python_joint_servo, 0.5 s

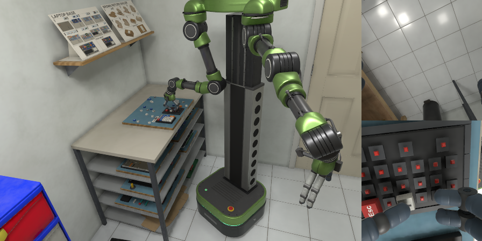R joints 72 -27 119 7 -60 167, 165 -451 46, -7 11 -99, -48 87 13, 24, tips 0 -20 128, 12 21 131, -12 21 130. L joints 50 78 3 -31 -107 -52, 468 760 295, 0 -1 -100, -100 0 0, 126, tips 0 75 145, 12 -74 147, -12 -74 147. Torso joints 771. Base. Camera 1117 954 906, -51 -70 -49, -77 63 -10
right.servo_j([1.257, -0.473, 2.078, 0.118, -1.049, 2.918])
right.gripper.move(0.024)
right.move_thumb(0.000, -0.020, 0.128)
right.move_index(0.012, 0.021, 0.131)
right.move_middle(-0.012, 0.021, 0.130)
left.servo_j([0.867, 1.362, 0.047, -0.537, -1.866, -0.904])
left.gripper.move(0.126)
left.move_thumb(0.000, 0.075, 0.145)
left.move_index(0.012, -0.074, 0.147)
left.move_middle(-0.012, -0.074, 0.147)
torso.move(0.771)
base.move(0.000, 0.000, 0.000)

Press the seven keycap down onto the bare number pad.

right.servo_j([1.260, -0.470, 2.069, 0.119, -1.051, 2.914])
right.gripper.move(0.029)
right.move_thumb(0.000, -0.025, 0.132)
left.servo_j([0.865, 1.377, 0.019, -0.535, -1.856, -0.896])
torso.move(0.770)
